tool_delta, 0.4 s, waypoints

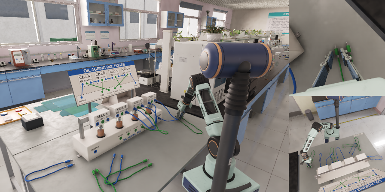R 303 701 1390, -17 91 37, 91 0 42, 30. Base. Camera 727, 1 34 94, 100 -2 0

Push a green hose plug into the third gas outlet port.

R498501504500499500490 B500500500
